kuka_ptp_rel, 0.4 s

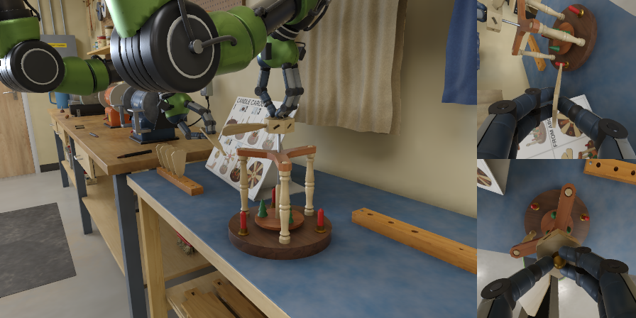R joints -3 9 107 43 -109 107, 500 -127 279, 0 0 -100, 6 -100 0, 5, tips 0 -11 144, 12 11 146, -12 11 146. L joints 7 4 94 17 -100 -73, 519 130 204, 24 -79 -56, -29 50 -82, 0, tips 0 8 144, 12 -8 146, -12 -7 146. Torso joints 831. Base. Camera -72 -590 361, 68 69 -24, 71 -70 -3

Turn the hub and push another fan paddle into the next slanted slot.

R: PTP_REL {A1 0.01, A2 0.03, A3 -0.05, A4 0.00, A5 0.01, A6 -0.01}
R: GRIP(0.0)
L: PTP_REL {A1 0.06, A2 -1.25, A3 -2.14, A4 14.84, A5 -1.25, A6 8.06}
